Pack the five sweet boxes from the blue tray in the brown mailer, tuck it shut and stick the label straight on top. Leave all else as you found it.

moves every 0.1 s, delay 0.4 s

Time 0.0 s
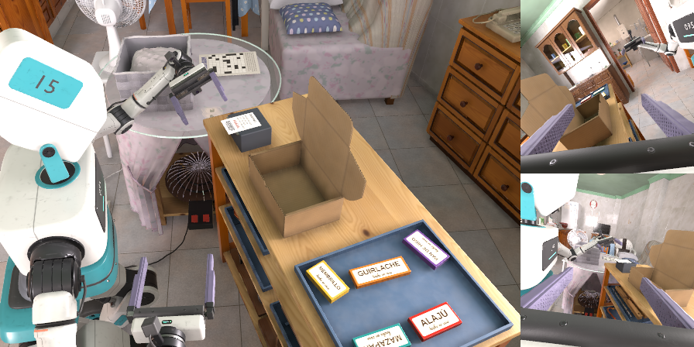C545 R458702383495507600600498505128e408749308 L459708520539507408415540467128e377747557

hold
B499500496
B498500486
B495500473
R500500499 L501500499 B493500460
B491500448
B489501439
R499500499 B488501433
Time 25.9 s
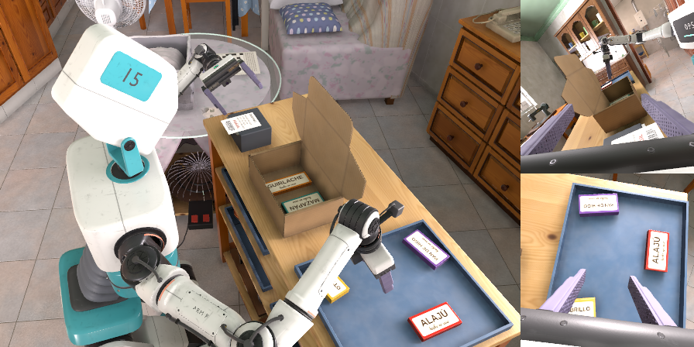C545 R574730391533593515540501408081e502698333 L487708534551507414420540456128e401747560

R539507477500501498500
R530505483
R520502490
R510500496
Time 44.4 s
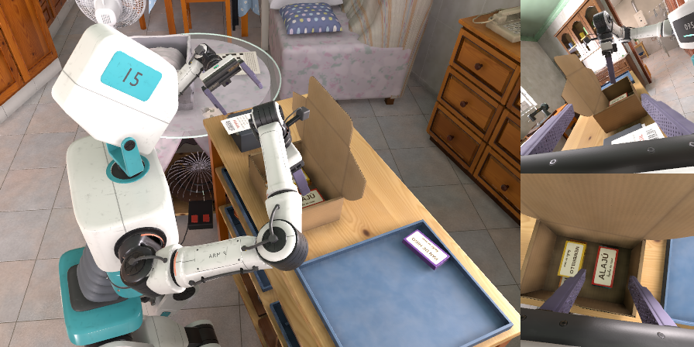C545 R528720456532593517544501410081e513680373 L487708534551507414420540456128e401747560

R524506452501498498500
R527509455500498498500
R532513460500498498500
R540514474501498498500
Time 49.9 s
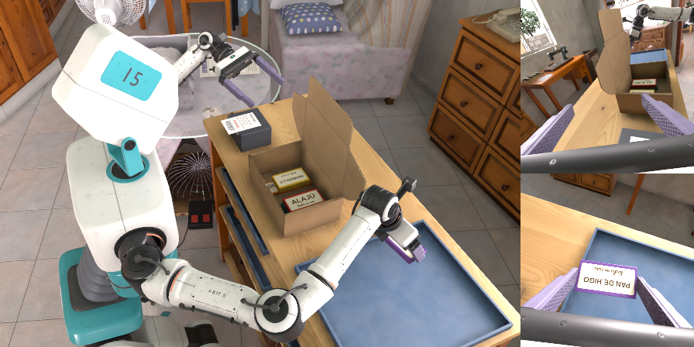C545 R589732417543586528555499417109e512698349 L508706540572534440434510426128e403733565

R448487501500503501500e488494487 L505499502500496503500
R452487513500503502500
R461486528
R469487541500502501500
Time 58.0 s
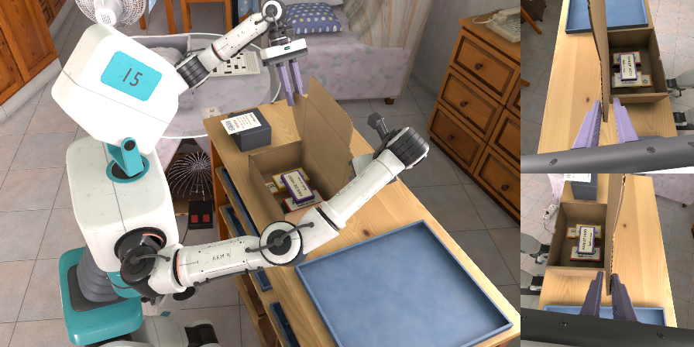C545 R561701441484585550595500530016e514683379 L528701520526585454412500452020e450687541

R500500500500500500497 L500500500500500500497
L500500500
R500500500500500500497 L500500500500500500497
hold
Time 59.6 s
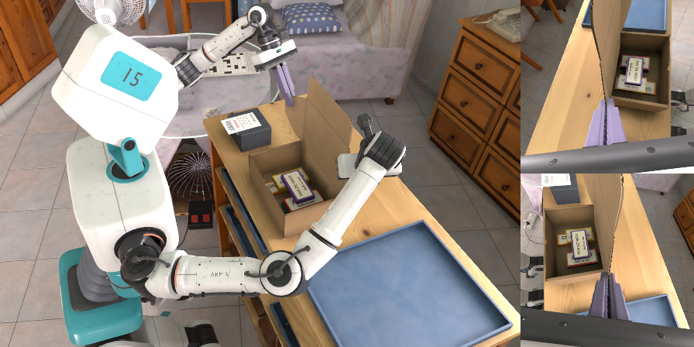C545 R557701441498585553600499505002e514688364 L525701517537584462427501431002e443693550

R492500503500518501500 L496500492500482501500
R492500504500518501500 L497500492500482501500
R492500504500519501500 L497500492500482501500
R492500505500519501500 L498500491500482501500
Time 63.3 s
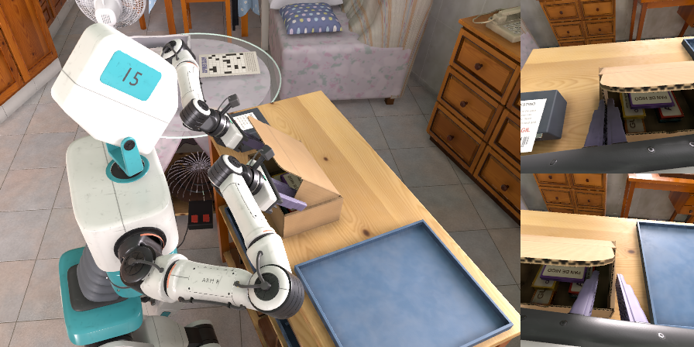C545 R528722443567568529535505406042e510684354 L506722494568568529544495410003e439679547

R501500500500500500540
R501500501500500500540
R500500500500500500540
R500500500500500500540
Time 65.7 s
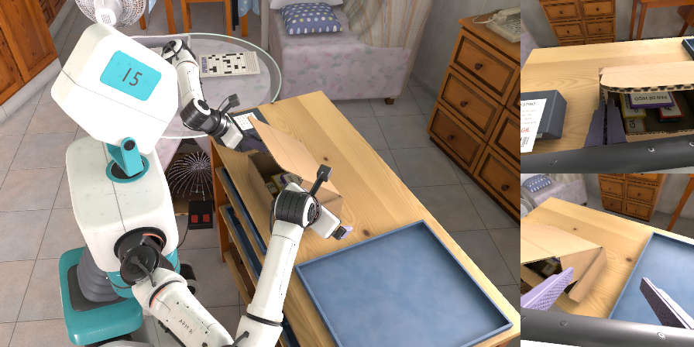C545 R543708422531573560574521436128e495699325 L506722494567568529544495410003e439679547

R491503549500490510500
R482506550499491509500
R478507550498492508500
R478507549499493508500
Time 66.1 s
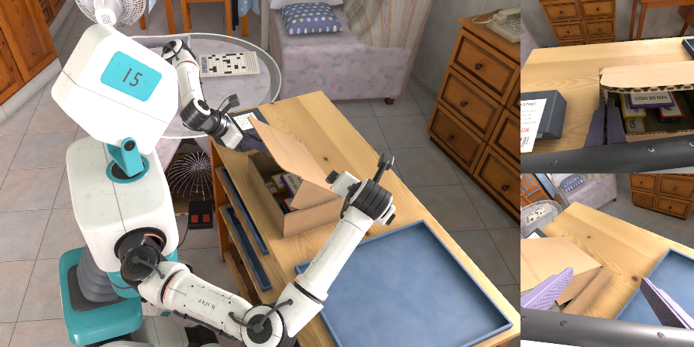C545 R559703433505572569581538455128e508695343 L506722494567568529544495410003e439679547

R479508548499493509500
R479507546499492508500
R482509539499493506500
R487514526499496505500
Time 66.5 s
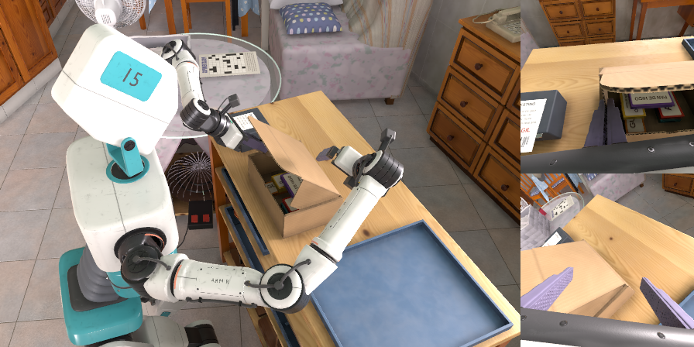C545 R552705454484572568580549467128e515693363 L506722494567568529544495410003e439679547

R492519513500498503500
R495522504
R497522500e502510488
R498519499
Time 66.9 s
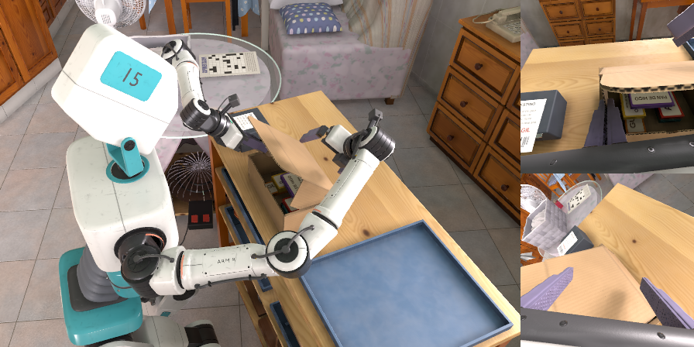C545 R542709474468570564577558474128e517693381 L506722495567568529544495410003e439679547

R498514499
hold
hold
hold
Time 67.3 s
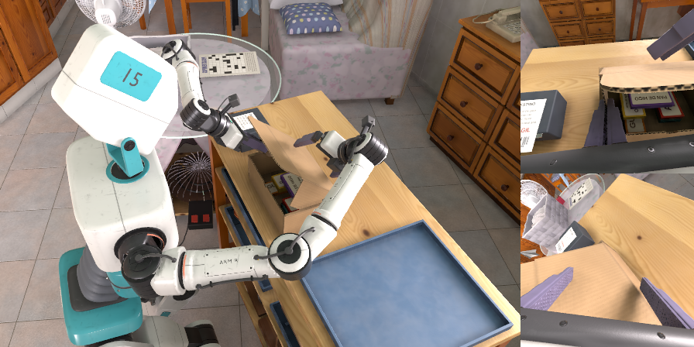C545 R540718477465569563576560476128e518697381 L506722494567568529544495410003e439679547

L502499500500500500530
hold
hold
hold
hold
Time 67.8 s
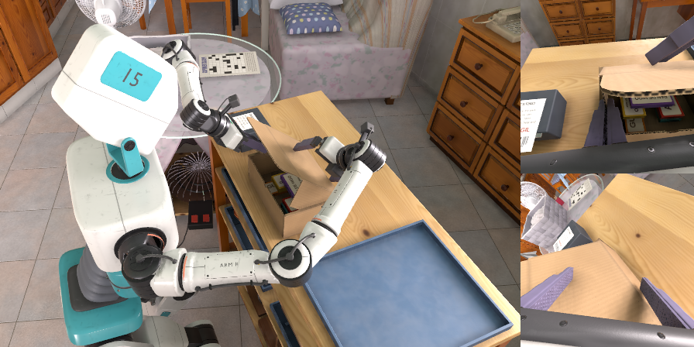C545 R539721477465569564575561476128e519699379 L506723494567568529544495410003e439679547

hold
hold
hold
hold
hold
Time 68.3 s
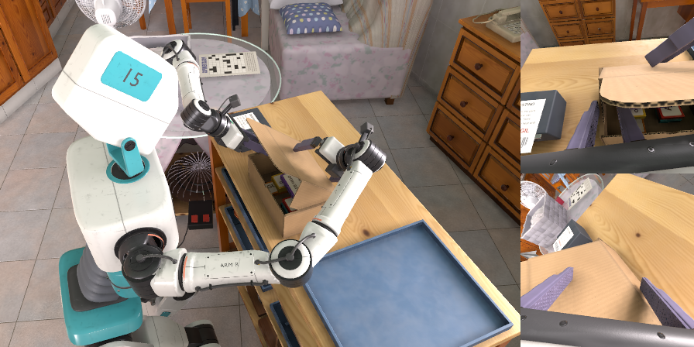C545 R539721477465569564575561476128e519699379 L506723494567568529544495410033e439679547

L497497500500501500500
L492492498500503500500
L484485495500506500500
L477478493500509500500e481490508
L478476488500512500500e481490508
L485479481501515500500e488494504
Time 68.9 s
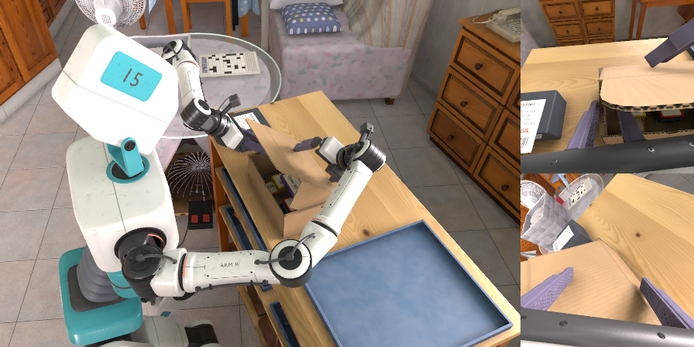C545 R539721477465569564575561476128e519699379 L506722494567568528543495410033e439679547

L491483476501516501500e494497501
L494485474501517501500e497498500
L495485474501517501500
L495485474501517500500
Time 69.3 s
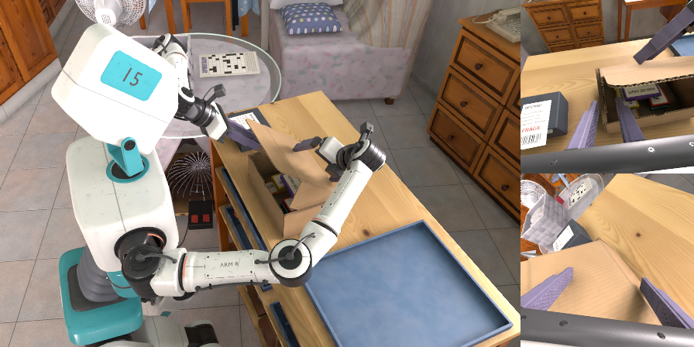C545 R539721477465569563576561476128e519699379 L497713491571568519531495405033e432675550

L495485474501517500500
L494485474501517500500
L494485474501517501500
L494485474501518501500
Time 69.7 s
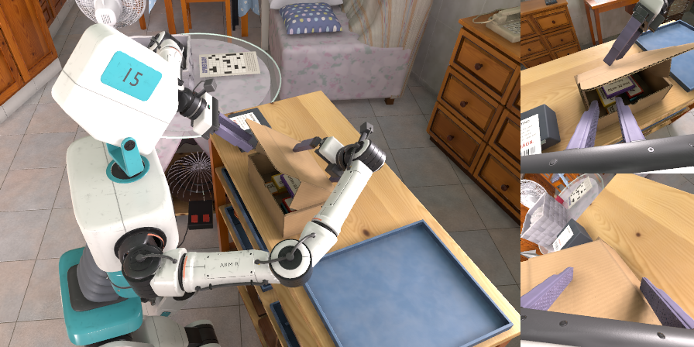C545 R539721477465569563576561476128e519699379 L494706480573568502506497400033e430674551

L496485475500518500500
L499484475500517500500
L505481475501516500500
L513479477500516500500
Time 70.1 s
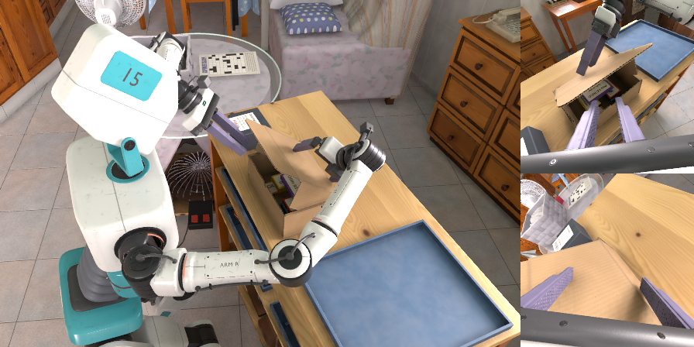C545 R539721477465569563576561476128e519699379 L491699468571569485479499402033e432674549

L515480482500513500500
L513485488500509500500
L508491492500505499500
L504497497499502499500
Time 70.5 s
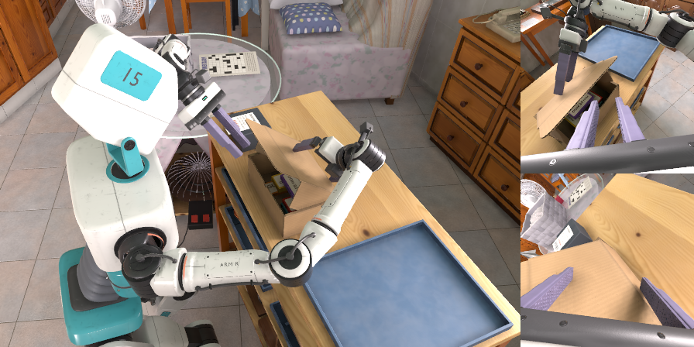C545 R539721477465569563576561476128e519699379 L492692457564570468455500411033e436675547

hold
hold
hold
L503506501
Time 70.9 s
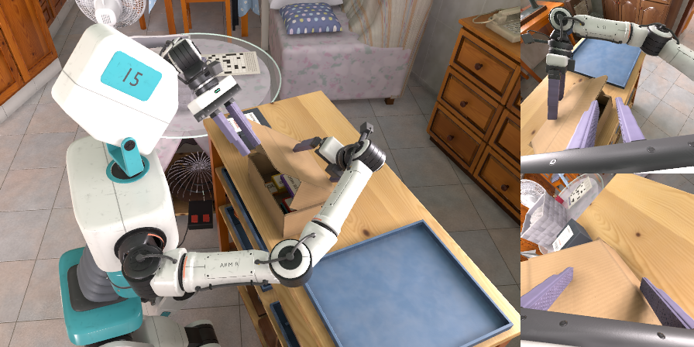C545 R539721477465569563576561476128e519699379 L497685451558570459442500419033e442675542

L505512502
L501518500
L495523498
L493526498
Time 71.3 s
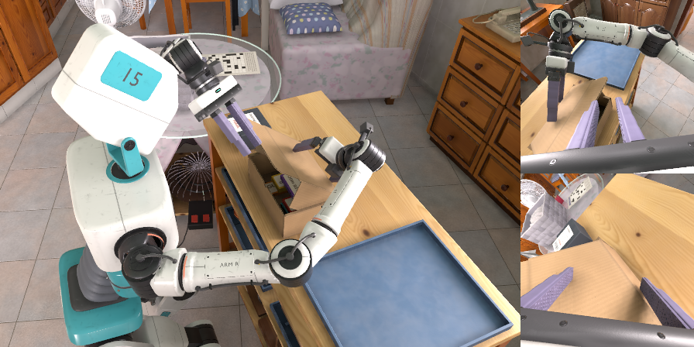C545 R539721477465569563576561476128e519699379 L497685451558569458441500419033e442675543

L496530499
L501532501
L506533503
L511533505e500513506
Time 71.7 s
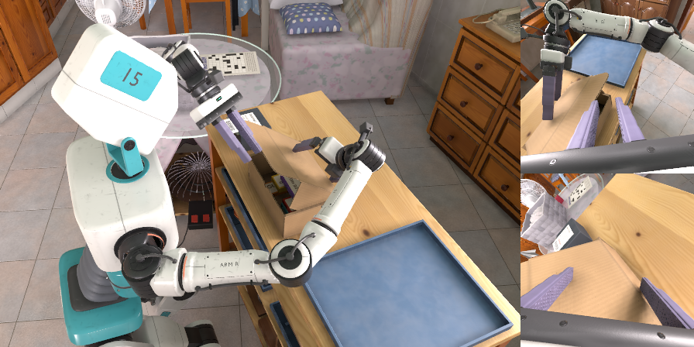C545 R539721477465569563576560476128e519699379 L497692450559569457441500419032e442679545

L514531506e501514505
L517526508
L519522509501499500500
L518518510502498501500
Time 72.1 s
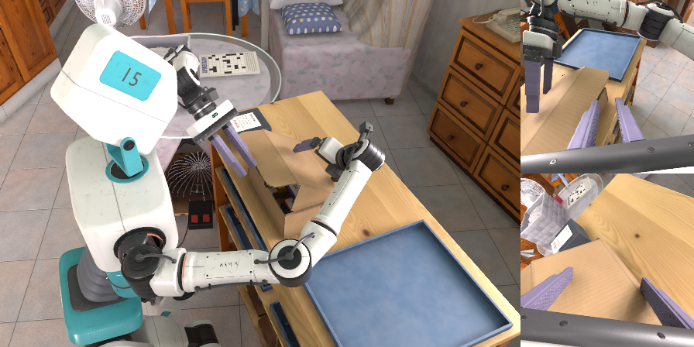C545 R540721477466569564577559476128e519699379 L495703450559568457441500420031e442684548

R498503499 L515514511503496502500
R498507499 L512512511503495503500
R499512500 L510512509503495504500
R499515500 L507512507
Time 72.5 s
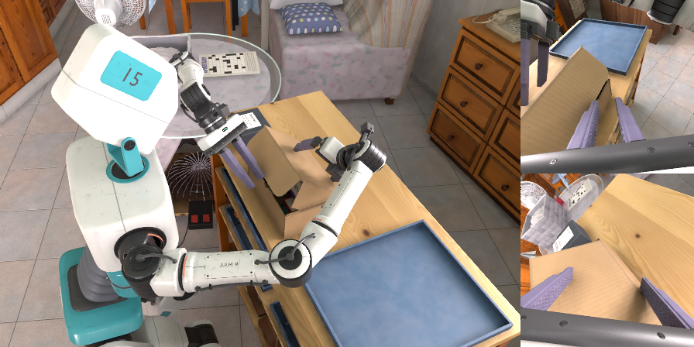C545 R540721477465569564576561476128e519699379 L500716452558570457441499420032e442691550

R499516499 L504511504
R499517499 L502506503
R499518499
R499519499
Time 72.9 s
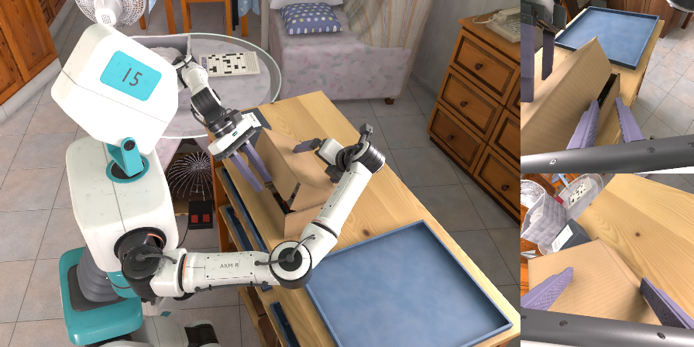C545 R539723477465569564576561476128e519700378 L505722455556574462445499417032e444693549

R498518499
R499515499
hold
hold
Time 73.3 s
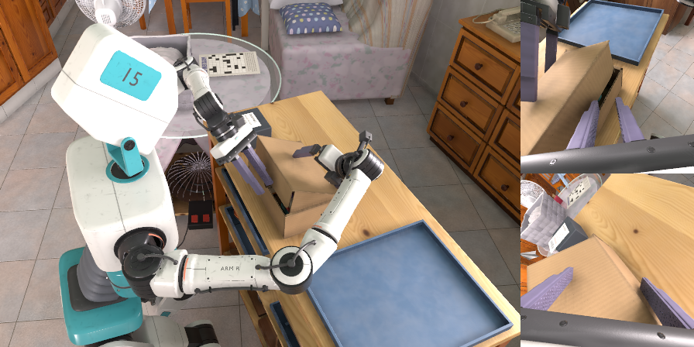C545 R539727477465568564575562476128e519703377 L505725456556574463445499416032e444694549

hold
L496496504500500499503
R499511499 L487495508500499499503
R499513499 L481496517496497501503
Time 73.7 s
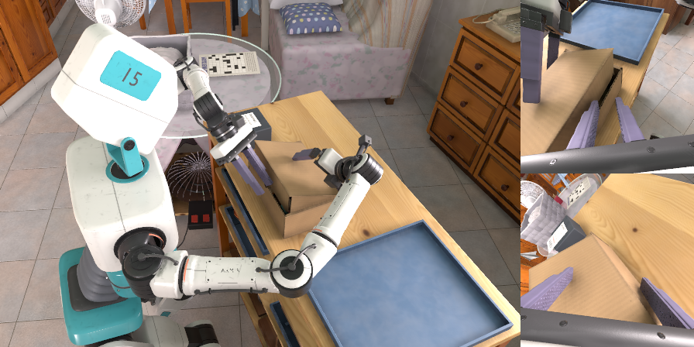C545 R539729477465567565575562477128e519705376 L505725456555575463445499416032e444694549

R499514499 L478498523491496503500
R499515500498499499500 L479501525488495506500
R499514500 L483502525486494507500
R499514500 L486503526485494507500
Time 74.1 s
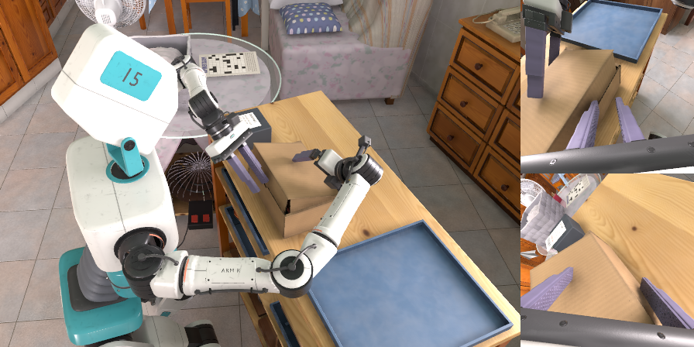C545 R539731477465568564575561476128e519705376 L501724458556574463446499416033e442694551

R500513499499499500500 L486503527485494507500
L487502527485494507500e450515515
R500504500 L487502527485494507500e449512511
R500495500 L486502527485494507500e448511507
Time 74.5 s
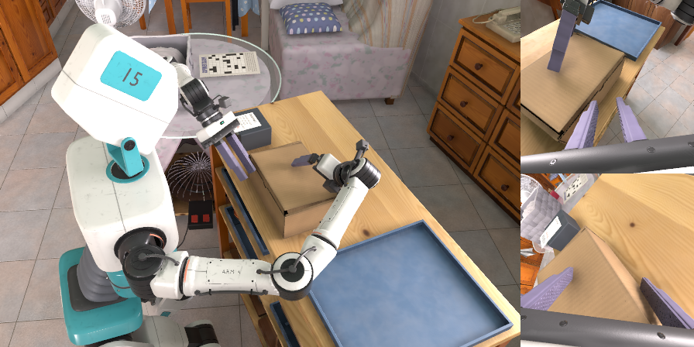C545 R539735477465569563576560477128e519707376 L493724469554570453454478414035e426702562

R501484500 L486503527485494507500
R502467501 L487502527485494507500
R503456501 L487502527484494507500
R503455498498499497500 L488503527484494507500
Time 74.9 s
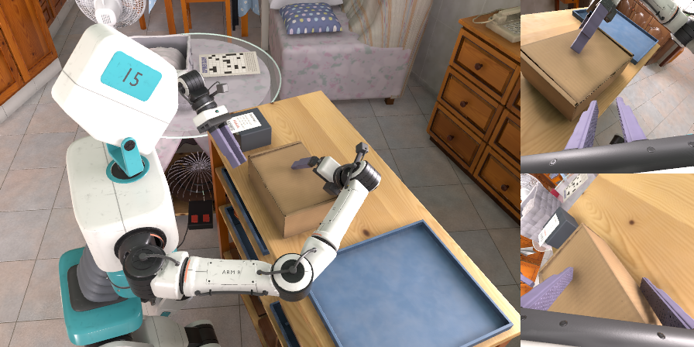C545 R539737477464569563576561477128e519708376 L486725481552563442466454418035e404709569

R503460494497498493500 L488503527485494507500
R503472489495496489500 L487504527485494507500
R502485484493495486500 L488504528485494507500
R502492482492495484500 L489503528485494507500
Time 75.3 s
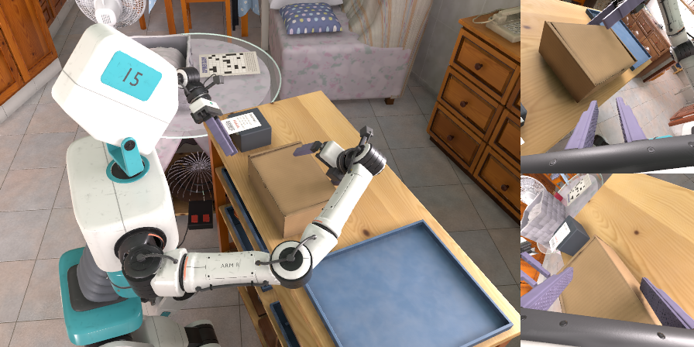C545 R540722477465570562577560477128e519701379 L480726493552553433479432430035e381711568

R502494481492495484500 L488503527485494507500
R502495482493494484500 L488504528485494507500
R502495482493494484500 L489504528485494507500
R502495482492494484500 L489504528485494507500
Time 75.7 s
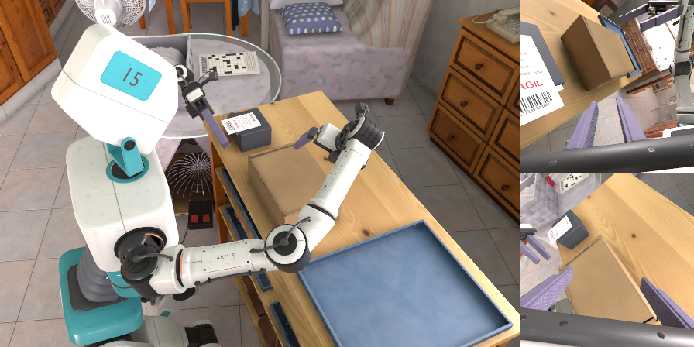C545 R541711472475580554588542477128e517690382 L475728506554542427493416447035e365708563

R502495483492495485500 L488504528485494507500e489499494
R502495486494496487500 L488504529485494507500
R502496489495496490500 L490503528486494506500
R501498494497498495500 L492504523488495506500
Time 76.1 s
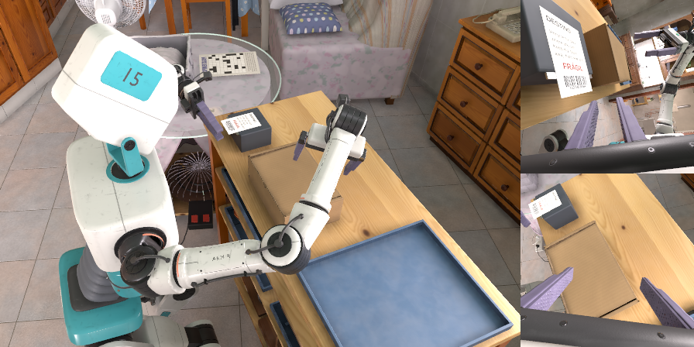C545 R542709463493590543597517482128e515684377 L469729518558529424506405468035e357704559

L494503516491497504500
L497501509496498502500
hold
L500500500
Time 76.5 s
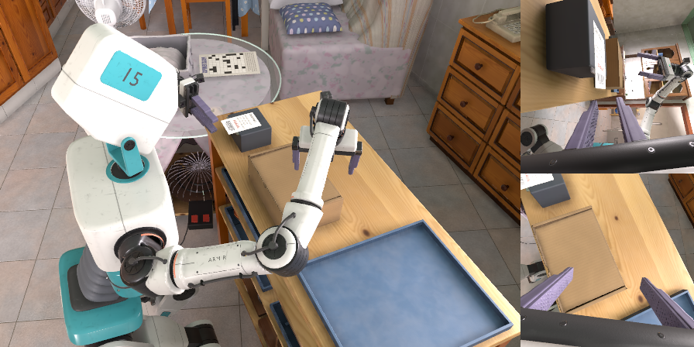C545 R543707458507593535599497488128e513680373 L464731530563518424517402491035e353703556

hold
R500501500500500500460 L501500500
R497501502500502500460 L506501500
R495501505500504500460 L511501500
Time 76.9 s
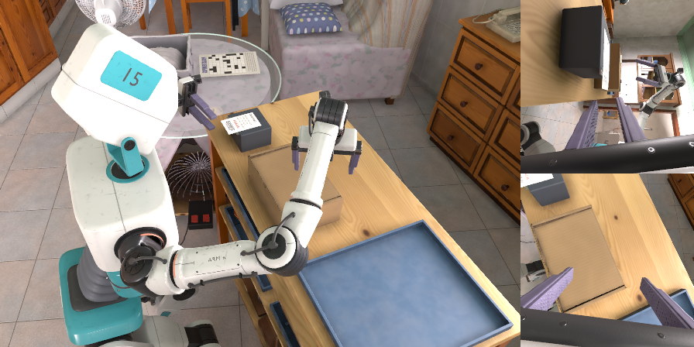C545 R543707458507593535599497488128e513680373 L463731534564515425520402498035e352703556

R494501507500505500500 L516501500
R495501506501504500460 L520501500500501500500
R498501503501502500460 L518501500
R499500500500501500460 L512500500
R499500500500500500460 L506500500
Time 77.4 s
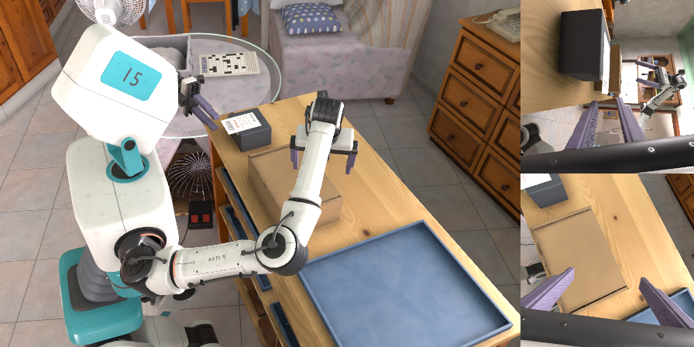C545 R541707459509593535599497484113e513680373 L466731534564515425520402497035e354704557

R500500500500500500466 L502500500
hold
hold
hold
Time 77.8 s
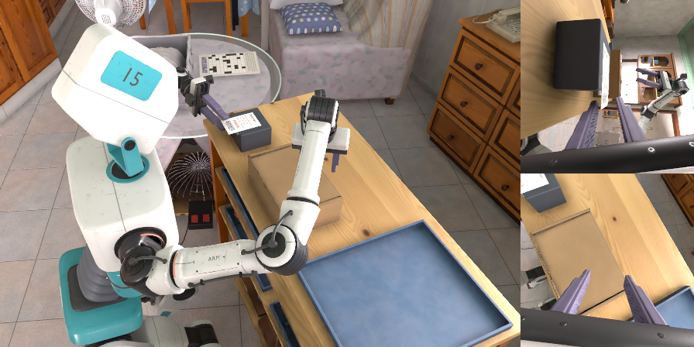C545 R540708460510593535598497480053e513679373 L473732534563515424520402497035e360707561

hold
L500500500500500500465
hold
hold
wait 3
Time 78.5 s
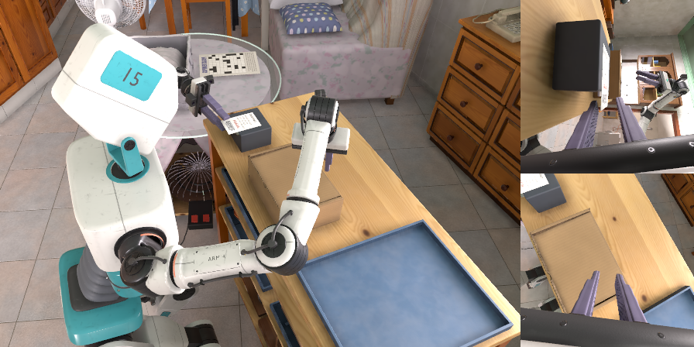C545 R540708460510593535598497480030e513679373 L473732534563515424520402497035e360707561

hold
hold
L498497500
L494491500
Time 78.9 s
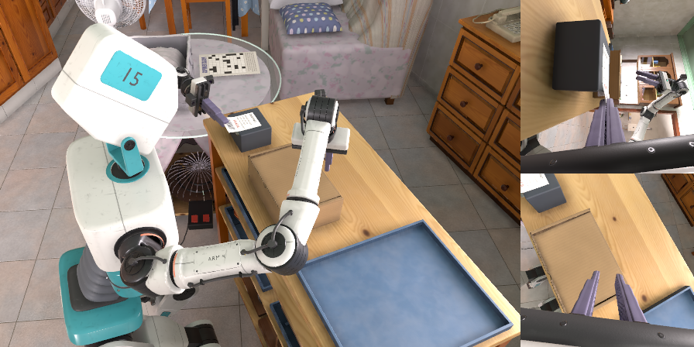C545 R540708460510593535598497480030e513679373 L473732534564515424520402498000e360707561

L490483499
L491475498
L496468493
L501462486499500500500
L510468476
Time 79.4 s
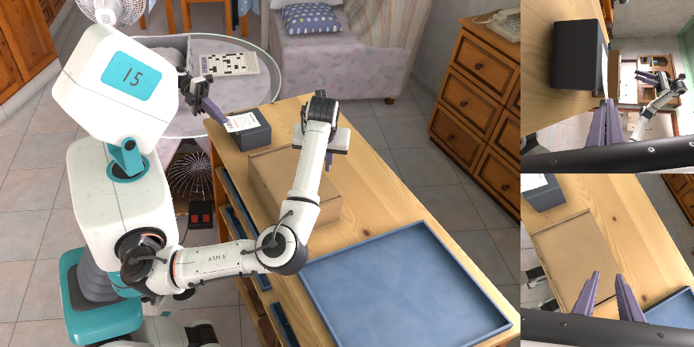C545 R541708460510593535598497480030e513679373 L472730534564515424520402498000e359706560

L522483466498500499500
L530495461
L531499460498500499500
L531500459497500499500
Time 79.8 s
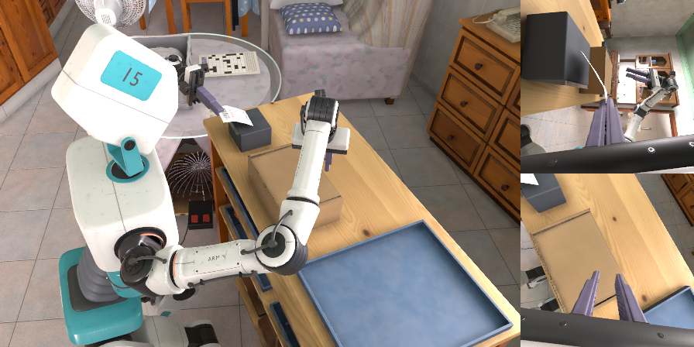C545 R540708460510593535598497480030e513679373 L470716530564515424520402498000e356704558

L531500459498500499500
L531501459498500499500
L532500459498499499500
L532501460498499499500e546511506
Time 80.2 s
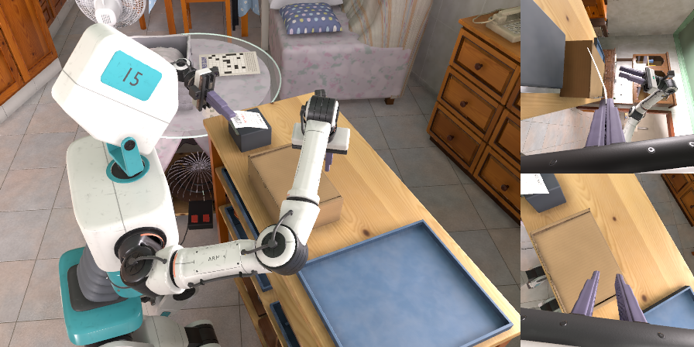C545 R541708460510593535598497480030e513679373 L482712514563513424519402500000e364707563

L531500459498500499500e547505504
Re498497499 L530501461498500499500
L529501464498499499500
L524501470
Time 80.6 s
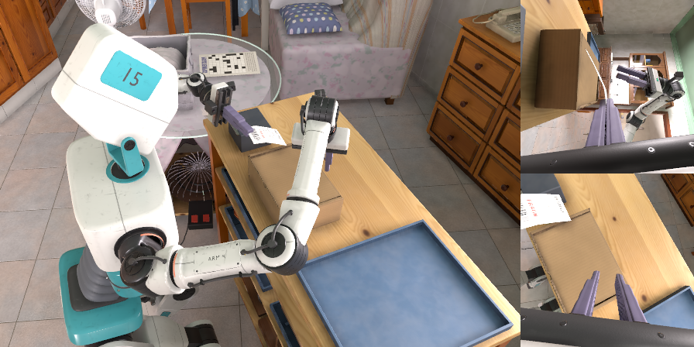C545 R540708460510593535598497480030e513679373 L496712496563509423518402503000e381715568

L517502479
L510502489500500500500
L504501496
hold
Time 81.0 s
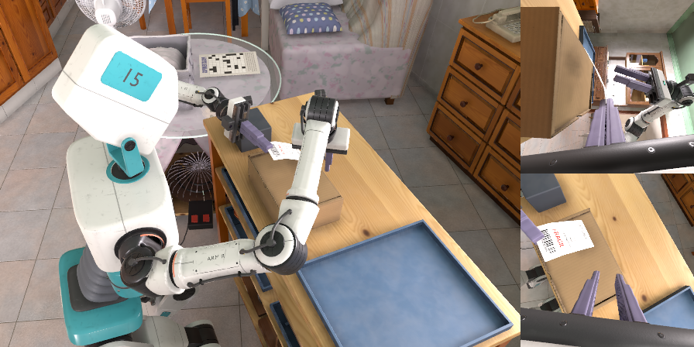C545 R540708460510593535598497480030e512678373 L509711479563505423516402506000e402716569

hold
R498504507500505500500 L500507500500498500500
R496509516500510500500 L499514499500497500500
R494512523500514500500 L498518499
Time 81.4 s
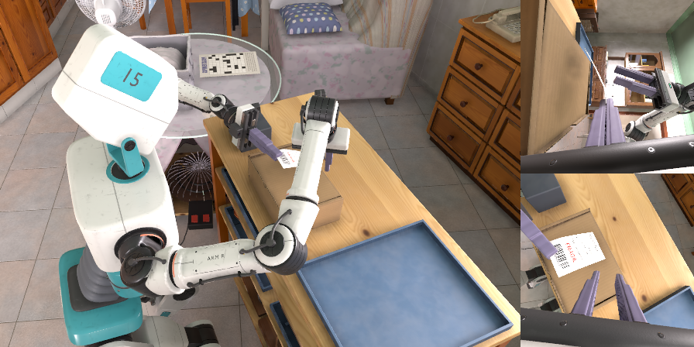C545 R540708460510593535598497480030e512678373 L514711473563505423516402507000e410715568

R493515527501517501500 L497518499500499500500
R492516528501518501500 L496516498
R493517527501518500500 L497513498
R494519523501515500500 L499507500
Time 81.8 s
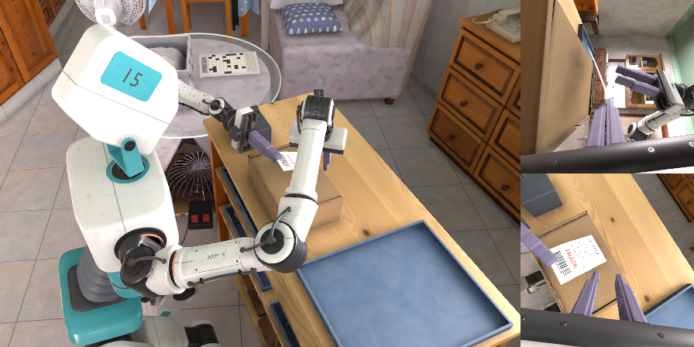C545 R540710463512593534596497473030e512678375 L514714473565505424516402507000e409716568

R495522517500511500500
R497522511500507500500
R498520506501504500500
R499517502
